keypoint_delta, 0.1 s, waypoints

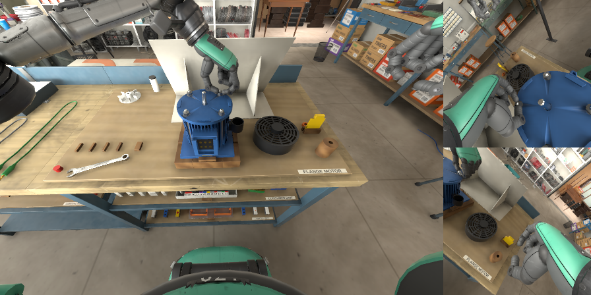R 321 134 247, 0 100 1, -21 -1 98, 11, tips 17 28 106, 18 65 107, 7 43 74, -10 40 66, -21 39 60. L 0 232 378, 0 100 -1, -98 0 19, 2, tips 18 -34 107, 19 -57 109, 6 -44 66, -10 -40 59, -21 -40 54. Base. Head -2 43. Camera 410, 0 78 63, 100 -1 0

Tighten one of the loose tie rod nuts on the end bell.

R501500501498500503499501494t500500500i500500500m500500500r500500500l501500500 L501499500506501504495501497t500497499i501504498m500500500r500500500l500500500 B500500500
